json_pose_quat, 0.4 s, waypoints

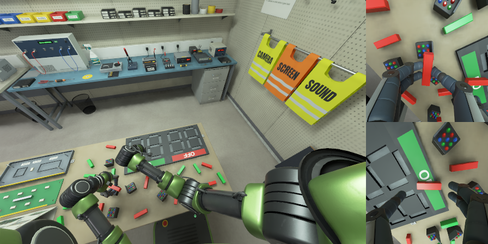R 468 178 871, 0 0 -100, -96 27 0, 85, tips 0 -52 146, 12 50 147, -12 50 147. L 339 332 875, 0 0 -100, 88 -48 0, 13, tips 0 15 145, 12 -15 146, -12 -15 146. Base. Camera 108 -13 1626, 64 -12 -76, -19 -98 0
{"right": {"position": [0.468, 0.178, 0.871], "rotation": [0.001, 0.606, -0.796, 0.000], "gripper": 0.085, "thumb": [0.000, -0.052, 0.146], "index": [0.012, 0.050, 0.147], "middle": [-0.012, 0.050, 0.147]}, "left": {"position": [0.339, 0.332, 0.875], "rotation": [0.001, -0.861, -0.509, 0.000], "gripper": 0.013, "thumb": [0.000, 0.015, 0.145], "index": [0.012, -0.015, 0.146], "middle": [-0.012, -0.015, 0.146]}, "base": [0.000, 0.000, 0.000]}

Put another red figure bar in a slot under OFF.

{"right": {"position": [0.462, 0.185, 0.812], "rotation": [-0.046, 0.614, -0.787, -0.027], "gripper": 0.086, "thumb": [0.000, -0.050, 0.146], "index": [0.012, 0.049, 0.147], "middle": [-0.012, 0.049, 0.147]}, "left": {"gripper": 0.000, "thumb": [0.000, 0.006, 0.142], "index": [0.012, -0.006, 0.143], "middle": [-0.012, -0.006, 0.143]}}
